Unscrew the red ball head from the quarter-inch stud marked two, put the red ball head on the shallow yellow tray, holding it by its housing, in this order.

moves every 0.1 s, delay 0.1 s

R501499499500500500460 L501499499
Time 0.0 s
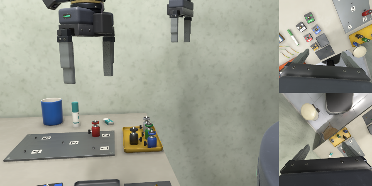C511 R535499470500600500452500412110e608433443 L475517379500600500549500587110e523435322

R497501498500504500460
R490503497500509500460
R481506496500515500500
R473509495500521500460
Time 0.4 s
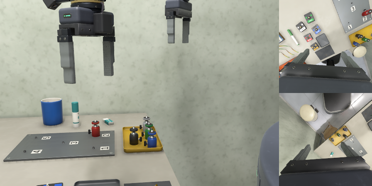C511 R532500469500600500444500417097e606433443 L475517379500600500549500587110e523435322

R465513493500529501472
R458515491501535501500
R453518490501539500500
R450522490500543500500
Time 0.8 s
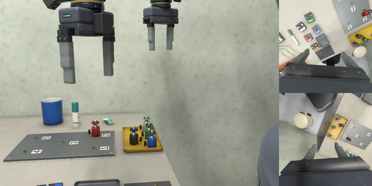C511 R515506466500600500413500451062e593436446 L475517379500600500549500587110e523435321

R448525490500545501500
R447527490500546501500
R449528490500545501500
R451531491501546501500 L501500500
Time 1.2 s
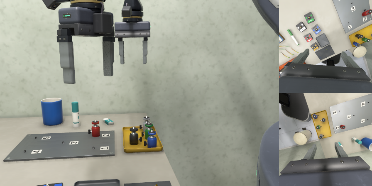C511 R495516463501600500400501508062e570446443 L475517379500600500549500587110e523435321

R454535492501545501500
R457538492500545501500
R463541493500543501500
R469543494500542501500
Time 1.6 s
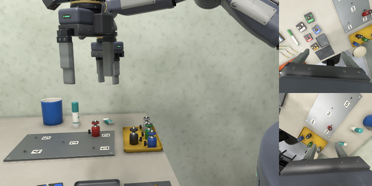C511 R474531459501600500428501569062e549463438 L475517379500600500549500587110e523435322

R478540497500537501500
R487536499501530501500
R494529500501523501500
R498521499500516501500
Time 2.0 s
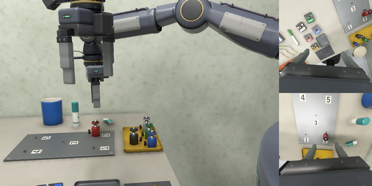C511 R463551457500600500479500598062e538480434 L475517379500600500549500587110e523435321

R500512500500510501500
R501505500500505500500
hold
hold
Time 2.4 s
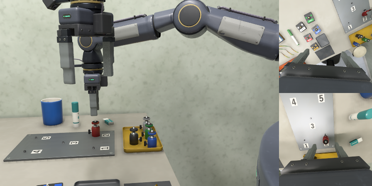C511 R463556457500600500493500600062e537484434 L475517379500600500549500587110e523435321

hold
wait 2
R503499500
R503498499
hold
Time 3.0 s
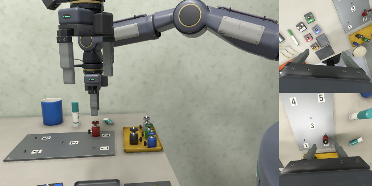C511 R463556457500600500493500600062e537483434 L475517379500600500549500587110e523435321

hold
R501500500
R501505501
R501511501
R501519500
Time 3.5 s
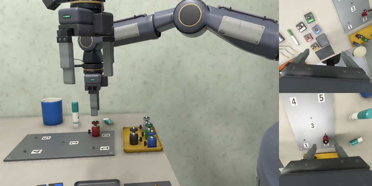C511 R463556457500600500492500600062e537483434 L475517379500600500549500587110e523435322

R501525500
R501528500
R501526500
R501520500
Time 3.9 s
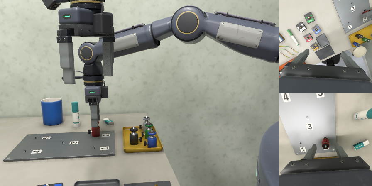C511 R463567457500600500492500600062e536489435 L475517379500600500549500587110e523435321

R501514500500500501460
R501506499500500501460
R502501499500500500460
R501499499500500500460
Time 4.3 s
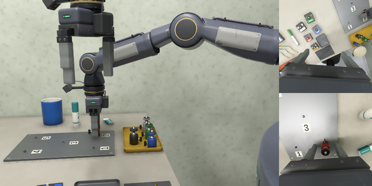C511 R463573457500600500493500600062e535492435 L475517379500600500549500587110e523435321

R501499500500500500460
hold
hold
hold
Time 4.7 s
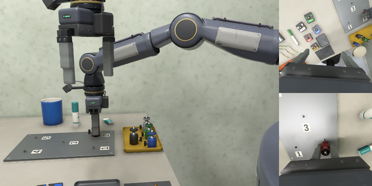C511 R463574457500600500493500600027e535492435 L475517379500600500549500587110e523435321

hold
hold
R501499499500487500500
R501499499500473500500
R501499499500458500500
